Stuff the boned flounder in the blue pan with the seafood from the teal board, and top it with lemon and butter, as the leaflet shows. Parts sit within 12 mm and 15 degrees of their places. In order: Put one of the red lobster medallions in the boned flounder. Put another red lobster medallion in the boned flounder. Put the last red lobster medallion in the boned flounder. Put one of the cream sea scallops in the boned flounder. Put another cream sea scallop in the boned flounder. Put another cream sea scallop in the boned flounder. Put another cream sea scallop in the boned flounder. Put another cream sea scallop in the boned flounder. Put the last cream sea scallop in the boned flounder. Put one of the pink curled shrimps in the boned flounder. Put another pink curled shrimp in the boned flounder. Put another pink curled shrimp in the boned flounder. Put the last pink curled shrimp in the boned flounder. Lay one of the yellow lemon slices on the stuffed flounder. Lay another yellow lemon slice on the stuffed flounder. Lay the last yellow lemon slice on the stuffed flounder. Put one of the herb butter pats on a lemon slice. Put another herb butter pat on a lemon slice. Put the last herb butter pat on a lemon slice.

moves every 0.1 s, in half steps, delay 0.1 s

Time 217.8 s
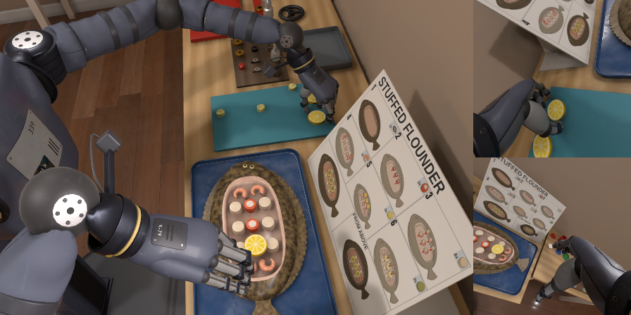C551 R473629306500600500600500501096t515488623i521606624m504606625r487607622l472604602e413614241 L531699440500600501426500567037t515489624i515418625m506457574r490460566l479461560e439635478

L498504499i500499500
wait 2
Lt500495500i500505500
hold
Lt500495500
Lt500496500i501505500
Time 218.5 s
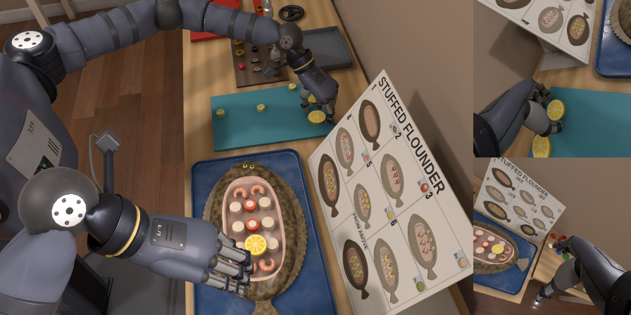C551 R473628306500600500600500501096t515488623i521606624m504606625r487607622l472604602e413614241 L531699440501600501426500567033t515486624i514420625m506457574r490460566l479461560e439636478

Li501505500
Lt500496500
Lt500496500i500504500
Lt500499500i500501500
Lt501496500i501506500m500500499r500500499l500500499
Lt501491499i501510499m500500497r500500497l500500497
L499498502t501490499i501512499l501500497
L498488501t500488498i501512498m500500497r500500497
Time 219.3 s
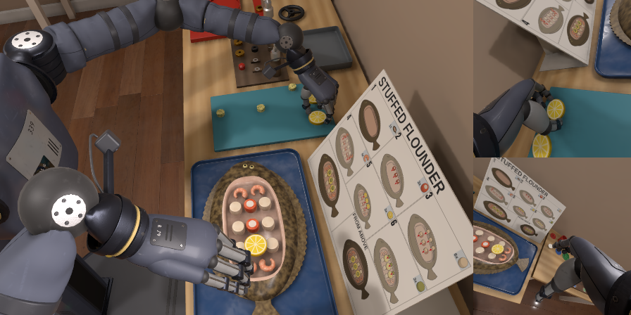C551 R473628306500600500600500501096t515488623i521606624m504606625r487607622l472604602e413614241 L531699440501600501426500567027t515482624i515424625m506456573r490460564l479461558e439636478

L495472494i501512498m500500497r500500497l501499497
L491456483t501487498m500500497
L480452463500498500500m500500497r500500497l500500498
L468456440m500500497r500499497l500500498
L458464425500498500500e495466509
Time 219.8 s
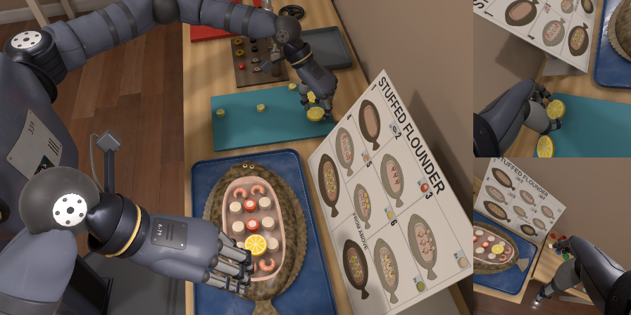C551 R473628306500600500600500501096t515488623i521606624m504606625r487607622l472604602e413614241 L528691436500600501425500567025t515481624i515426625m506456568r491460560l479460554e438631480

L453472415499498502500m500500497r499499498l500499498e497466503
L449476412499498502500e504466495
L450482410
L449486407498498501500m500499499r500499499l500499499
L449490407
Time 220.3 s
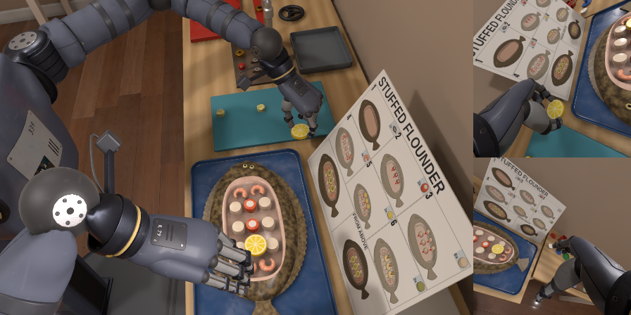C551 R473629306500600500600500501096t515488623i521606624m504606625r487607622l472604602e413614241 L516684413500600501424500565024t515480624i515426625m506456564r490459557l479459552e438622480

L450492410500498500500
L449494407500496500500t500489498r500498499e526482462
L449496407e528480456
L448498409
L448500409499498502500
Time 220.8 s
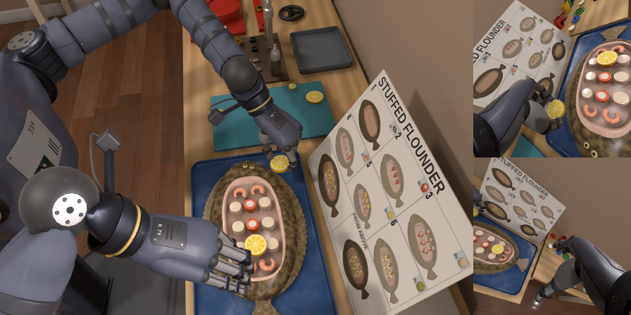C551 R473628306500600500600500501096t515488623i521606624m504606625r487607622l472604602e413614241 L503682390500600500423500563025t515480624i515426625m506455563r490457556l478458551e444618471

L450502408
L453508415500498500500
L458512425500498500500e524500440
L467514442498498499500e518506455
L479514465e512510468
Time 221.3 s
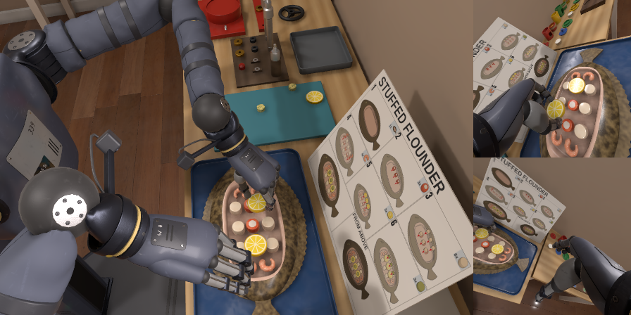C551 R473629306500600500600500501096t515488623i521606624m504606625r487607622l472604602e413614241 L489683363500600500422500562025t515480624i515426625m506455563r490457556l478458551e452618456

L489512482
hold
L500502500
hold
hold
L499512502500498500500
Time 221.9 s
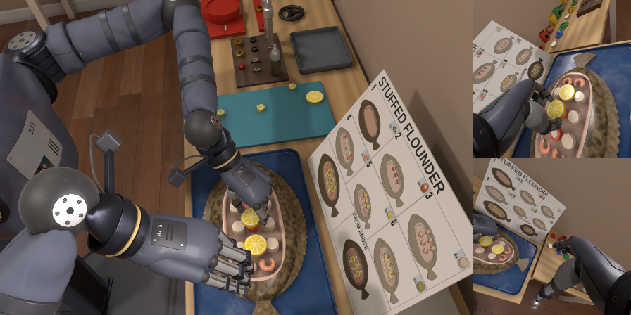C551 R473629306500600500600500501096t515488623i521606624m504606625r487607622l472604602e413614241 L486686358500600500421500562025t515480624i515426625m506455563r490457556l478458551e454619452

L499524502
L500526500
L500520500
L500514500
L500508500
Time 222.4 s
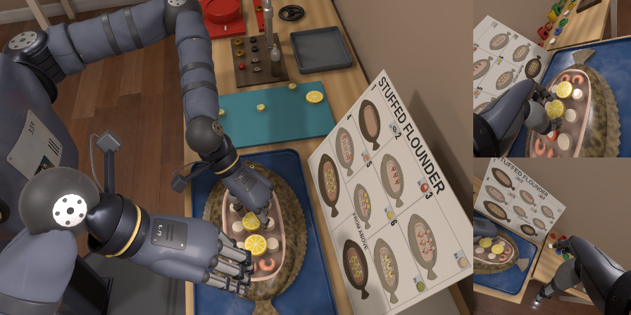C551 R473629306500600500600500501096t515488623i521606624m504606625r487607622l472604602e413614241 L486691358500600500421500561025t515480624i515426625m506455563r490457556l478458551e454623451

L500504500
hold
L500500500502500501500
hold
hold
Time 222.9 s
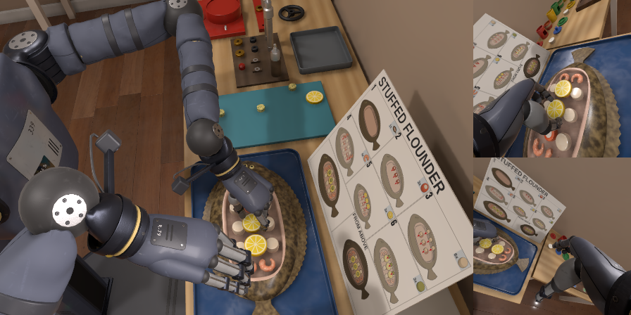C551 R473628306500600500600500501096t515488623i521606624m504606625r487607622l472604602e413614241 L486692358500600500421500561025t515480624i515426625m506455563r490457556l478458551e454623451

L500500500t500491499i502509499
L500502500t500497500i501503500
L500500500t500501500i500499500
L500494500t500502500i499498500
L501480504t500503500i499497500
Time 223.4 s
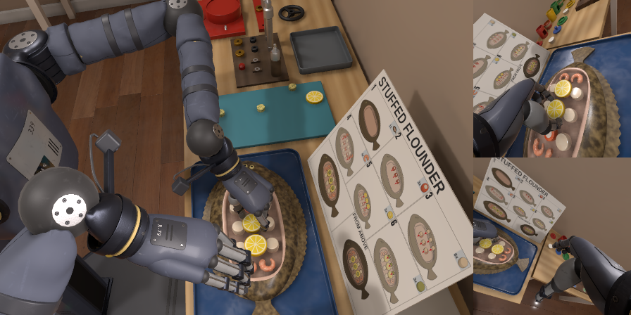C551 R473628306500600500600500501096t515488623i521606624m504606625r487607622l472604602e413614241 L486692358500600500421499561027t515482624i515425626m506455563r490457556l478458551e454623451

L505468512t500504500i500496500
L515464534t500506500i500494500m500501505r500502504l500502504
L524466557m500500506l500501503e481476551
L533472577m500500506r500502507l501501506e474478559
L540482589m500500506r500500504l501501504e468484565
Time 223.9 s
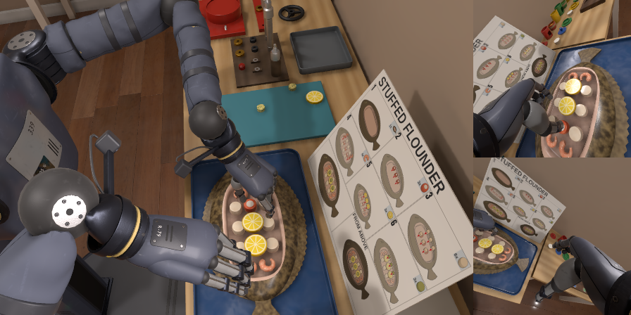C551 R473628306500600500600500501096t515488623i521606624m504606625r487607622l472604602e413614241 L489684365500600500421500561036t514488624i514418626m506456567r490459559l478460554e452619457

L543488594m500501505r500500504l501501504e466496565
L543488594i501499500l500500502e465500561
L543494594r500500502e465500554
L545496595l500500501e467502547
L545498595r500501501e468506543
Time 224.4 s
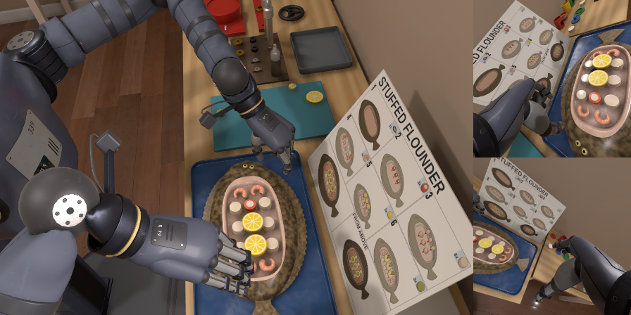C551 R473629306500600500600500501096t515488623i521606624m504606625r487607622l472604602e413614241 L500681391500600500421500561038t515489624i515417626m506457574r490459565l479461559e442617474

L543500594r500501501e470510539
L541502594e474512532
L543504594e477516527
L543506594e481516521
L543506594e485516516
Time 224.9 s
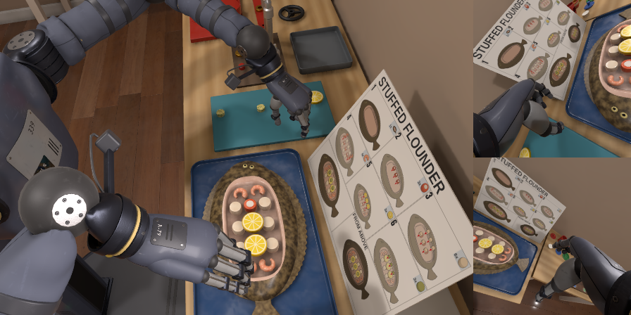C551 R473628306500600500600500501096t515488623i521606624m504606625r487607622l472604602e413614241 L512681417500600500421500561038t515489624i515417626m506457574r490460566l479461560e434620484

L543506594e490520512
L543510594e494524507
L543514594e499520498
L541516592e506518493
L538514580501500498500
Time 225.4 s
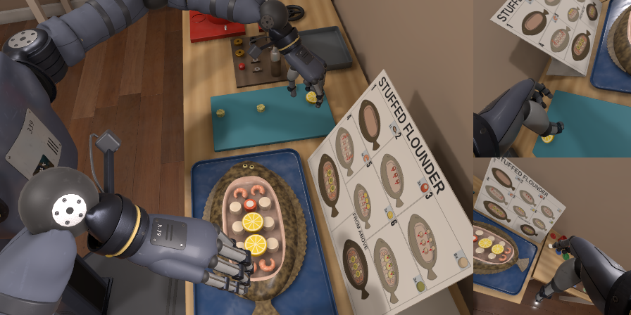C551 R473629306500600500600500501096t515488623i521606624m504606625r487607622l472604602e413614241 L524684443499600500421499561038t515489624i515417626m506457574r490460566l479461560e432625486

L530516567
L519518548
L512518529
L507510512
hold
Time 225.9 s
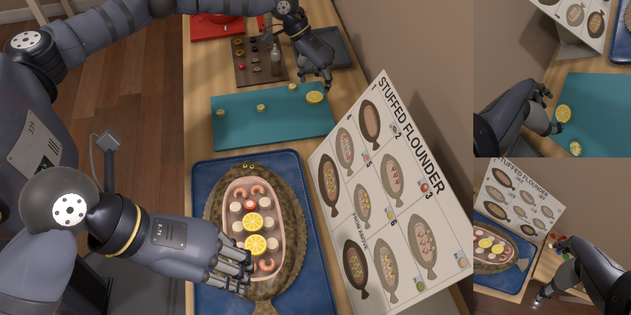C551 R473628306500600500600500501096t515488623i521606624m504606625r487607622l472604602e413614241 L530688459500600500421500561038t515489624i515417626m506457574r490460566l479461560e435630483

hold
hold
L500520500
L502540499
L502546499
L501540498
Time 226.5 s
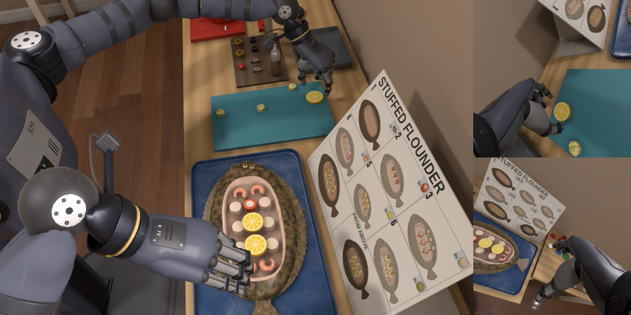C551 R473628306500600500600500501096t515488623i521606624m504606625r487607622l472604602e413614241 L531693460500600500421500561038t515489624i515417626m506457574r490460566l479461560e436633482

L498528499
L498516499
L500508500
L500504500
hold
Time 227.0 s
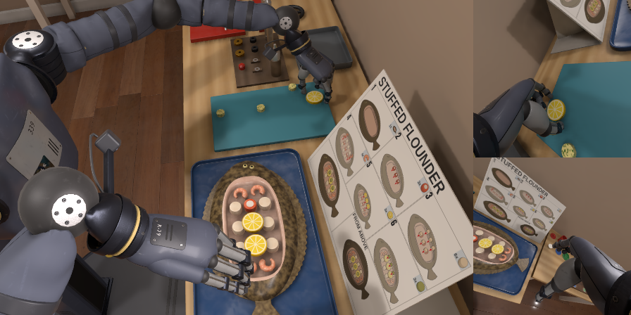C551 R473628306500600500600500501096t515488623i521606624m504606625r487607622l472604602e413614241 L531699460500600500421500561038t515489624i515417625m506457574r490460566l479461560e437636481

Lt501500500
Lt501496500i500504500
Li500505500
Lt500495500
Lt500496500i500505500
Lt500496500i500505500
Lt500496500i500505500
Lt500496500i500505500
Lt500496500i500506500
Lt500500499i500501500
Lt501496499i501505499
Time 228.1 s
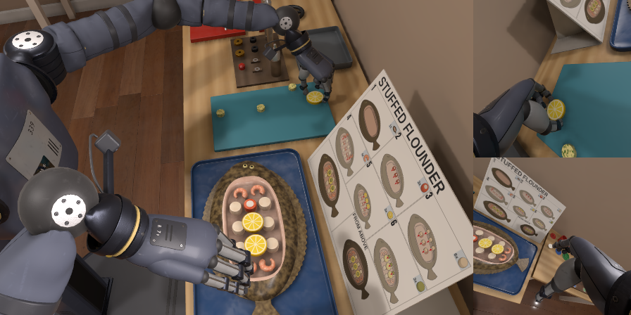C551 R473628306500600500600500501096t515488623i521606624m504606625r487607622l472604602e413614241 L531699459501600500421500561028t515484625i515424626m506457574r490460566l479461560e437636481

Lt500491499i501509498m500500497r500500497l500500497
Lt501488499i502512498l501500497
L498502501m500500497r500500497
L499492502t500489498i501512498m500500497r500500497l501499498
L498480499m500500497r500500497l500500498
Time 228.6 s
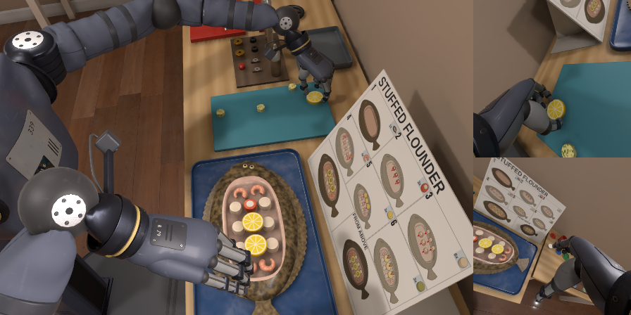C551 R473628306500600500600500501096t515488623i521606624m504606625r487607622l472604602e413614241 L531699459500600500421500561025t515482624i516426625m506457571r490460563l479461557e436636481

L491462487t501489498m500500497r500500497l500500498e494472513
L482452470m500500497r500500497l500500498
L471450445
L460460425m500500497r500499498l500499498
L454470411
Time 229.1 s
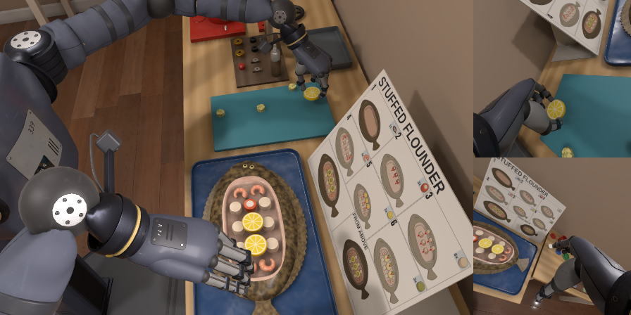C551 R473628306500600500600500501096t515488623i521606624m504606625r487607622l472604602e413614241 L528690453500600500421500561025t515481624i515427625m506457566r491460559l479460554e433630485

L449476405498502501500e489468507
L448480403m500499499r499499499l500499499
L448484403
L448488403
L448488401m500499499r500499499
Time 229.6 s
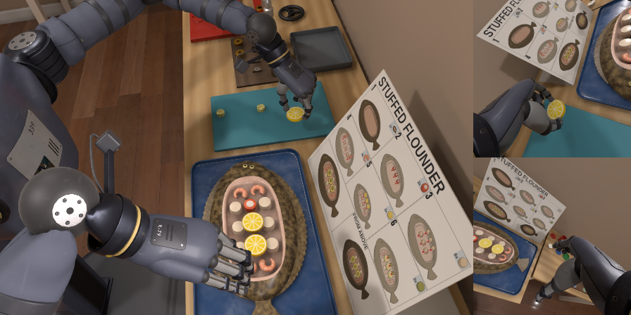C551 R473629306500600500600500501096t515488623i521606624m504606625r487607622l472604602e413614241 L516684430500600500421500562025t515481624i515427625m506456563r490459557l478459552e431622487

L446492400e522476475
L446494402499502502500
L446498402
L448500403
L448502403
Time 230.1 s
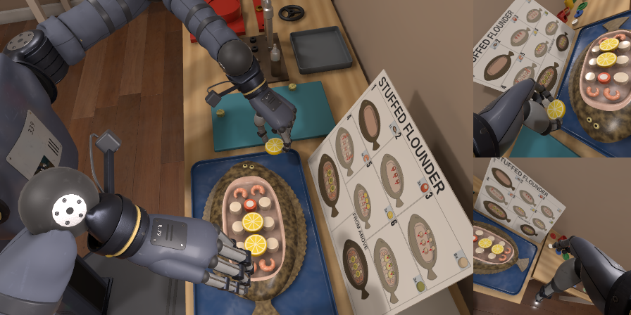C551 R473628306500600500600500501096t515488623i521606624m504606625r487607622l472604602e413614241 L500682400500600500422500562026t515481624i515427625m506455562r490458556l478458551e437617481

L448506403e540498445
L453510413e535496446
L461512428500502500500
L473514450
L484514470
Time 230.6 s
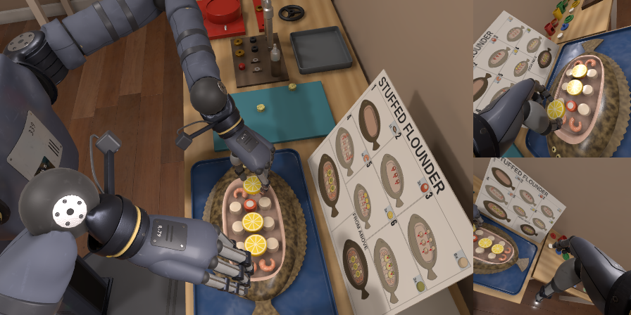C551 R473629306500600500600500501096t515488623i521606624m504606625r487607622l472604602e413614241 L488683377500600500422500562026t515481624i515427625m506455562r490458556l478458551e447617467

L491510487
L497504497
hold
hold
Re497492497 L502512501
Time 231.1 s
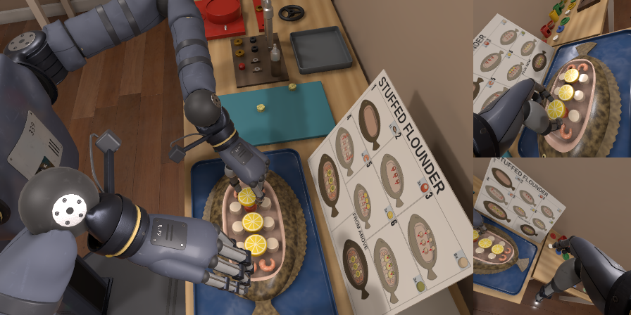C551 R473628306500600500600500501096t515488623i521606624m504606625r487607622l472604602e413614241 L485686371500600500422500563026t515481624i515427625m506455562r490458556l478458551e449619464

L502522501501498498500
L500526500
L498524499
L502514499
L500508500
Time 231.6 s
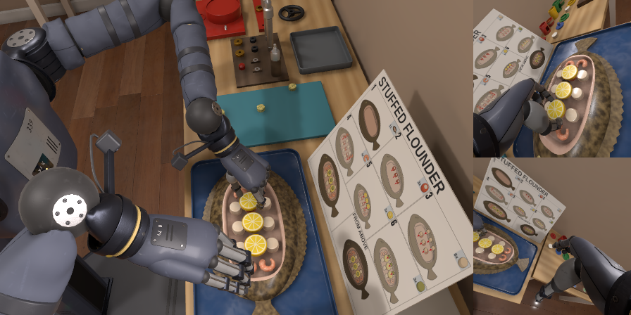C551 R473629306500600500600500501096t515488623i521606624m504606625r487607622l472604602e413613241 L485691371500600500422500562026t515481624i515427625m506455562r490458556l478458551e449621463

L500504500
hold
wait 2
L500500500t500495499i501505499
Lt500501500i500501500
Lt500501500i500498500
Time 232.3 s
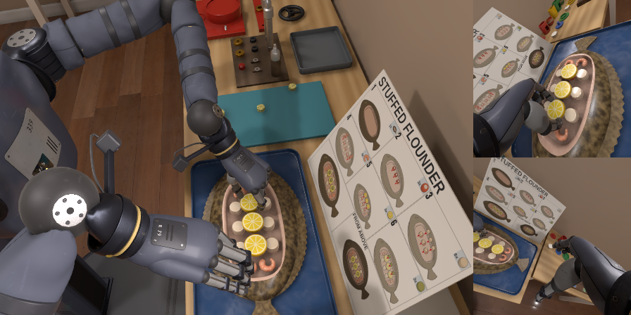C551 R473629306500600500600500501096t515488623i521606624m504606625r487607622l472604602e413613241 L485692371500600500422500562026t515481624i515427625m506455562r490458556l478458551e449622463

L499494502t500502500i500497500
L499478504t500503500i500496500
L500464513t500504500i500497500
L503460539t500502500i500497500m500501504r500500503l500501502
L507462567m500502507r500501504l501503503e464470556
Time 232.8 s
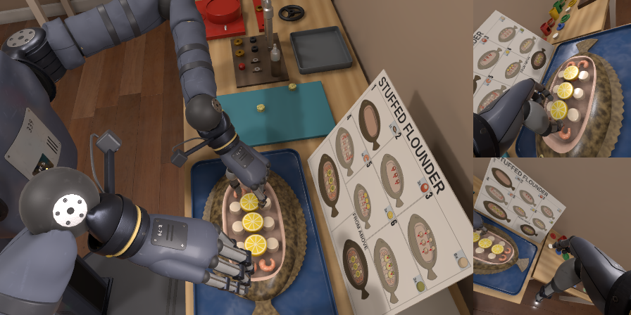C551 R473629306500600500600500501096t515488623i521606624m504606625r487607622l472604602e413613241 L485689372500600500422500562031t515485624i515423625m506455562r490458556l478458551e449620464

L508470590i500498500m500502507r500503504l500502505e451476571
L510480605m500500506r500501505e441488578
L511488610m500499505r500500504l501501503e435498578
L511496610r500499503l501500502e433504572
L513498610m500500502r500500502l501500502e433504561
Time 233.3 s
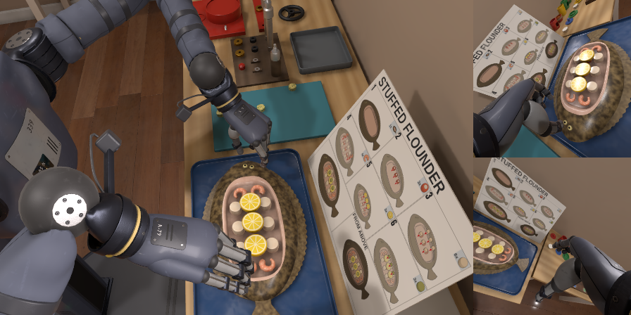C551 R473628306500600500600500501096t515488623i521606624m504606625r487607622l472604602e413613241 L487681397501600500422501562034t515486624i515420625m506457572r490460563l478461557e434615484

L513502610r500500502e433506555
L513506610l500500501
L513508610
L511512610
L511516608
